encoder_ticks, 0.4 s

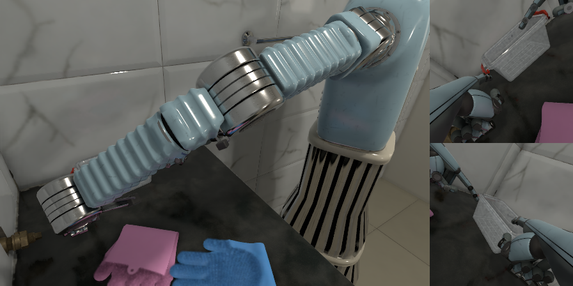R joints 71 -14 -87 69 15 -69 95, 404 342 50, -2 11 -99, 93 37 2, 0, tips 35 119 86, 26 205 85, 6 62 69, -9 58 64, -22 58 57. L joints 36 83 -80 46 -2 46 83, 427 604 31, -12 6 -99, -92 36 13, 0, tips 35 -120 83, 29 -205 86, 6 -62 69, -9 -57 67, -21 -57 61. Torso joints 481. Camera -16 793 509, 45 -73 -51, -84 -54 3
2853,1889,1059,2833,2213,1260,3128,0,35,119,86,26,205,85,6,62,69,-9,58,64,-22,58,57,2454,2994,1135,2573,2028,2571,2993,0,35,-120,83,29,-205,86,6,-62,69,-9,-57,67,-21,-57,61,481

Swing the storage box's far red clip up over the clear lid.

2853,1889,1061,2828,2222,1261,3124,0,35,119,86,32,199,95,6,63,68,-9,58,64,-21,58,58,2479,2982,1127,2515,2010,2616,3012,0,35,-120,83,29,-204,87,6,-63,69,-9,-58,67,-20,-56,61,481
